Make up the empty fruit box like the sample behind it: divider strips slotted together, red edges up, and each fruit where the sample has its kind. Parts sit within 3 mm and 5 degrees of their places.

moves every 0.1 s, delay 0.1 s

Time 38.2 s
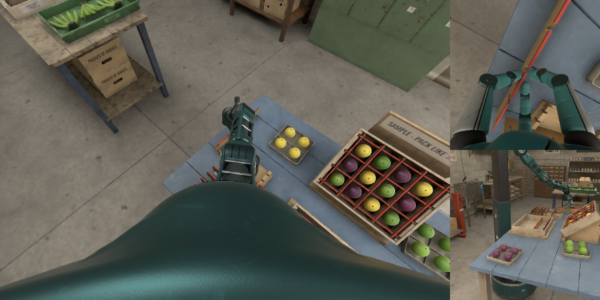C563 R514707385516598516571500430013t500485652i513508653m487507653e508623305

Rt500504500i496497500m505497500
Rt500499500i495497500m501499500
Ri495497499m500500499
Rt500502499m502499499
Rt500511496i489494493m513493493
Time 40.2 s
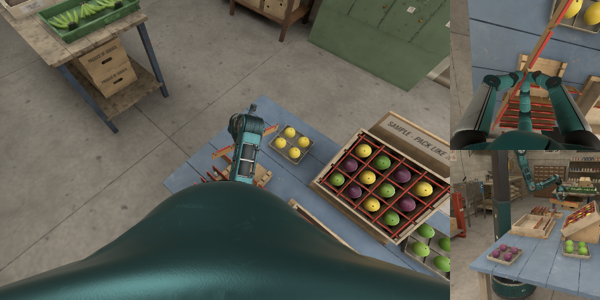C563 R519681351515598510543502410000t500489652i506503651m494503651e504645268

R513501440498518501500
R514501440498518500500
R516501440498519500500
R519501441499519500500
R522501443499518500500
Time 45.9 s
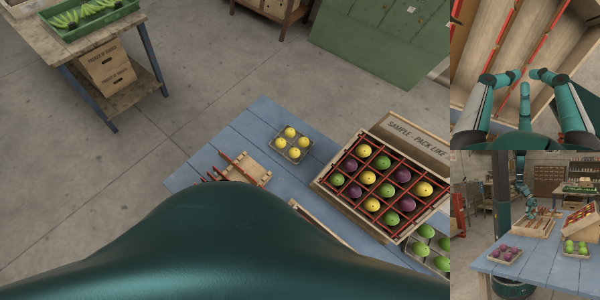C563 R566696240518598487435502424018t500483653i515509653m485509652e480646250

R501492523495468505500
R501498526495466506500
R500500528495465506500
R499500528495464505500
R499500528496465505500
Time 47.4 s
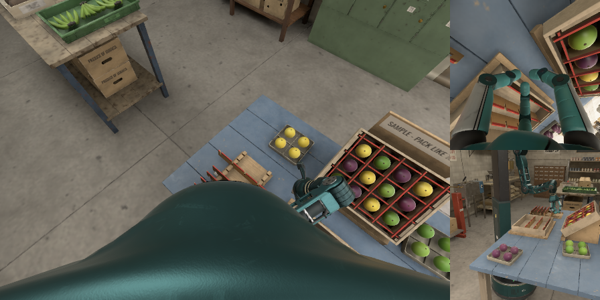C563 R578690300538592509587467464018t500483653i515509653m485509652e516645256

R500501539495466489500
R498501536493466490500
R497501533492467490500
R496501530492467490500
R494501526491467491500
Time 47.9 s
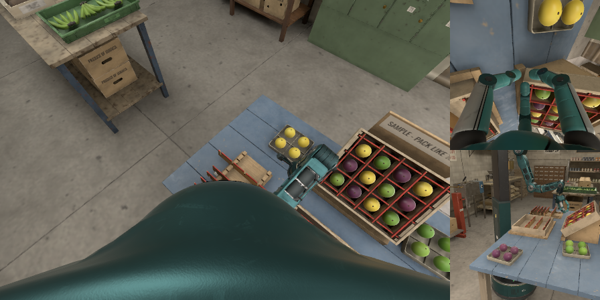C563 R578690322544586525582450527018t500483653i515509653m485509652e520642267

R492501523489467492500
R490501521488467493500
R488501519487467494500
R486501517486467495500
R484501515486467496500
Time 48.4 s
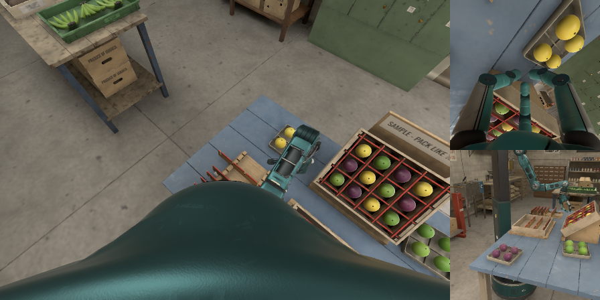C563 R574691335537587534540452578018t500483653i515509653m485509652e521639276

R482501512485468497500
R481500510484469498500
R479500508483469500500
R477499506483469501500
R475498503482469502500
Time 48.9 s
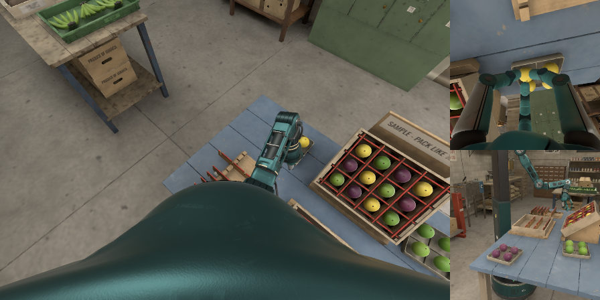C563 R563692341522594525483479596018t500483653i515509653m485509652e518636285

R473498501482469503500
R470497496483469504500
R469497492485468505500
R473498494489467505500
R477499498494466504500
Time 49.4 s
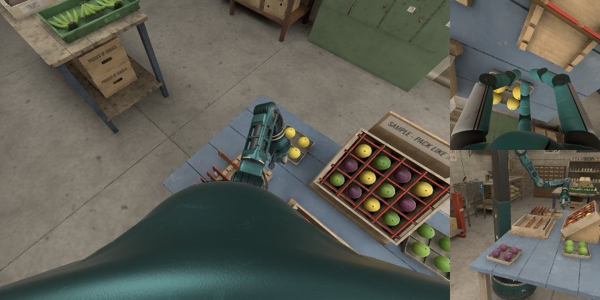C563 R548690340507600502431504572018t500483653i515509653m485509652e512635288

R479500500497465502500
R480500500499464502500
R479500498500464502500
R478500494500464502500
R476500491500464502500
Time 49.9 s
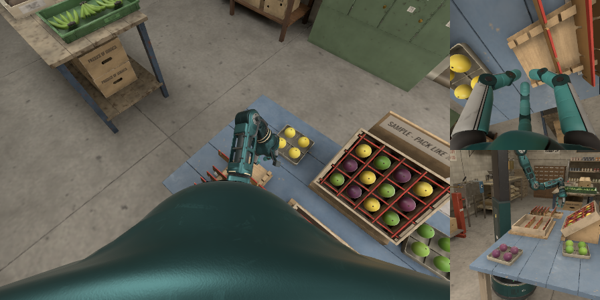C563 R536690339503600498401503513018t500483653i515509653m485509652e504641278

R475500489500464502500
R475501489501465502500
R477502490501466502500
R481505491501469501500
R486510493500475501500
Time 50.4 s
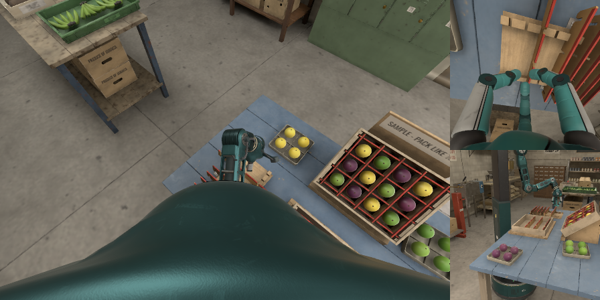C563 R522690334501600499415500448018t500483653i515509653m485509652e500646261

R490517495500486501500
R494521497
R497514499
hold
hold
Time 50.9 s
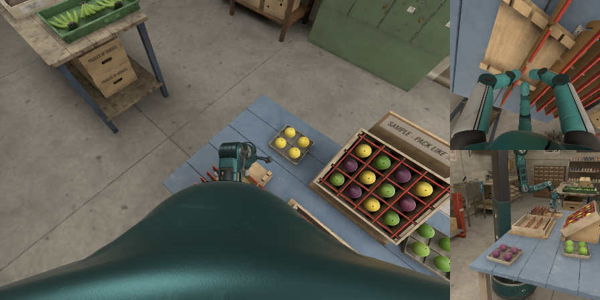C563 R517698332500600500430500429018t500483653i515509653m485509652e499647254

hold
R499507500t500497500i503502500m497502500
R498513500
R498514500t500497500m498501500
R500512500
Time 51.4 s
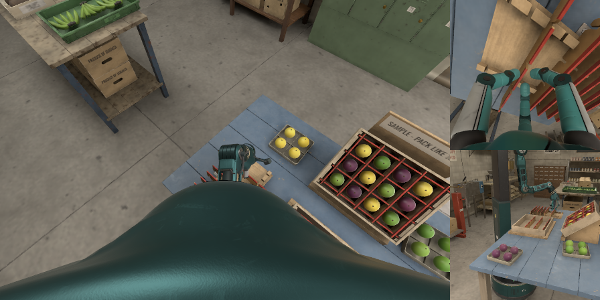C563 R516702332500600500430500429023t500481653i517510653m483510652e499647254

R500507499
hold
hold
hold
Rt500503500i497498500m502499500
Rt500505500i495497500m504498500
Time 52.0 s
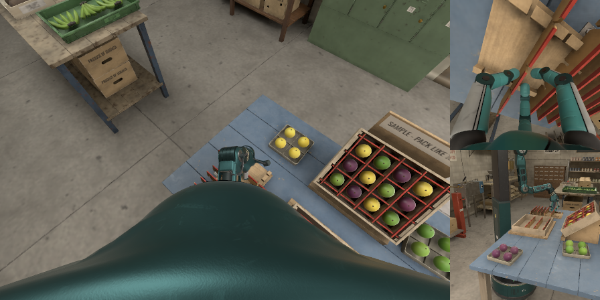C563 R516704332500600500430500429024t500480653i518510653m483510652e499647253

Rt500505500m504498500
Rt500505500i495497500m504497500
Rt500505500i495497500m504497500
Rt500505500i495497500m504497500
Rt500505500i495497500m505497500
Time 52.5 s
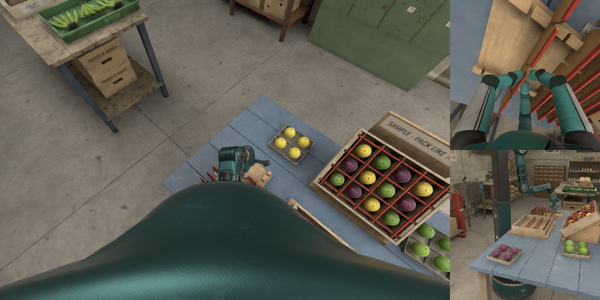C563 R516704332500600500430500429009t500487653i511506653m488507653e499647253

Rt500500499i499499500m505497500
Ri500500499m506497499
Rt500500499m506496499
Rt500512495i487493493m510494493
Rt500521490i477487486m519489486
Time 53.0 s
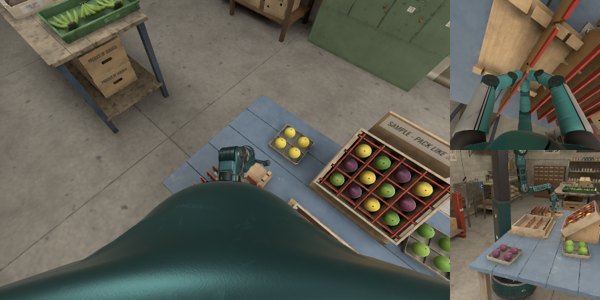C563 R516704332500600500430500429005t500486653i510506653m493504654e499648253

R500498500t500526485i472484479m525485478
R500488500m526485478
R500475500t500524486
R501460500
R505451498m525486479
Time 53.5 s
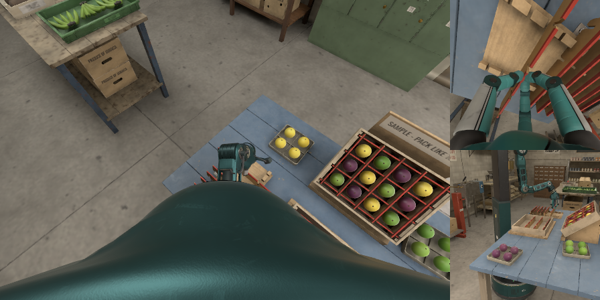C563 R516697332500600500430500429000t500489653i506503651m494503652e499647253

R520460488500504500500
R537475478499509500500
R548489471499511500500
R551497469500511500500
R552500469500511500500
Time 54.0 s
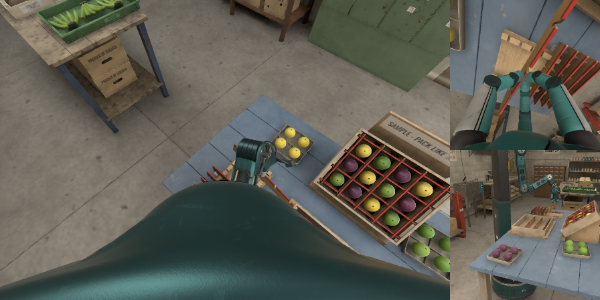C563 R533681321500600500421500439000t500489653i506503651m494503652e500648253

R551500469499511499500
R550500470499510499500
R547500472500510499500
R537501478500508499500
R525501485499505499500t500524485m524485480
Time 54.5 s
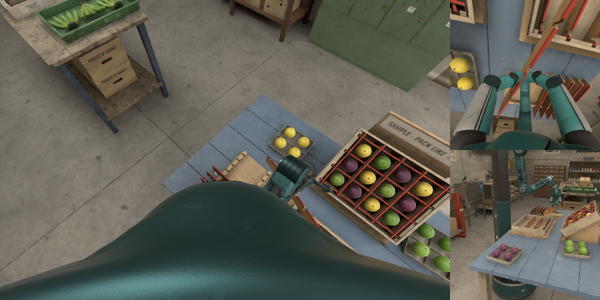C563 R559681305499600501411500455000t500489653i506503651m494503652e503648250

R513500492499503499500
hold
hold
hold
hold
